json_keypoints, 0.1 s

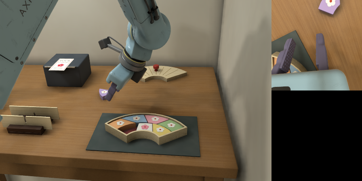R 560 -111 56, 12 49 -86, 97 -24 0, 42. Camera -90 -276 403, 87 15 -47, 15 -99 -5
{"arm": {"points": [544.9, -169.4, 159.3, 529.5, -103.6, 55.4, 589.6, -118.2, 55.7]}}

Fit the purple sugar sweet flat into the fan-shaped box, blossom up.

{"arm": {"points": [550.9, -147.5, 161.1, 554.8, -84.2, 54.6, 607.2, -117.1, 55.0]}}
